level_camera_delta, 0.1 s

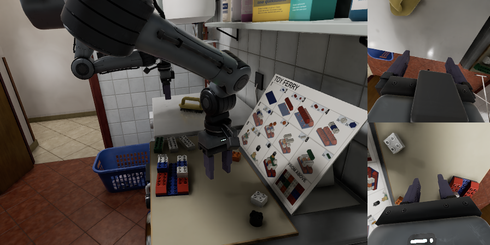R 69 389 538, 0 100 1, -90 0 -44, 45. L -109 337 1136, 0 100 0, 17 0 -98, 94. Base. Camera 474, -3 40 91, 100 7 0

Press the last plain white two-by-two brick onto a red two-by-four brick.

R545509478500486500500 L500500500 B500500500
